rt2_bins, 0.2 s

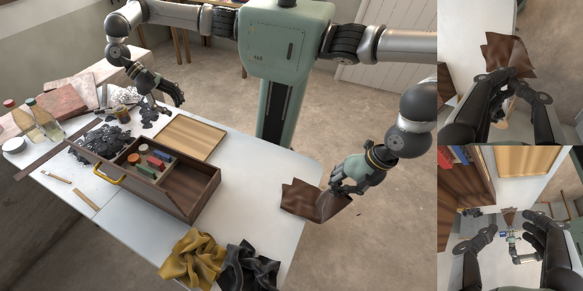R 479 -219 232, -5 74 -67, -100 -4 4, 44, tips 0 -31 145, 23 30 147, 0 30 146, -23 30 147. L 481 350 142, 1 -26 -96, 2 96 -26, 0, tips 0 8 145, 23 3 144, 0 -8 150, -23 2 144. Base. Camera 945 252 729, -57 -36 -74, -49 87 -4

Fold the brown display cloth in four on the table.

0 128 128 128 128 128 128 166 128 128 128 128 128 128 128 128 128 128 128 128 128 130 126 128 128 128 255 128 128 128 128 128 128 128 128 128 128 128 128 128 128 128
